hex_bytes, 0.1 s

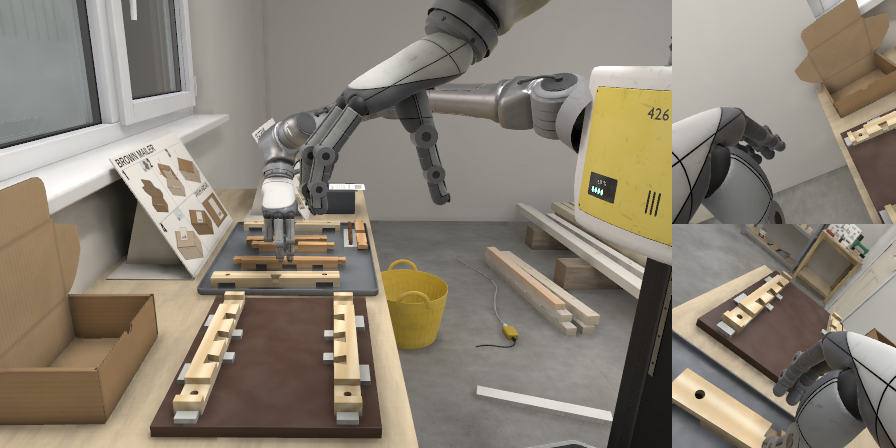R -100 366 961, 0 100 0, 3 0 -100, 40, tips 14 23 135, 26 79 136, 7 79 135, -11 43 72. L 42 117 463, 0 100 0, 98 0 22, 104, tips 9 10 133, 25 -112 135, 6 -113 135, -11 -113 131. Base. Camera 448, 0 31 95, 100 -1 0

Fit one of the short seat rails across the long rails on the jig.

7FC7F68808008008009D38008008008008008008008008008008008007FE7FC803800800800000800800800800800800800800800800800800800800800
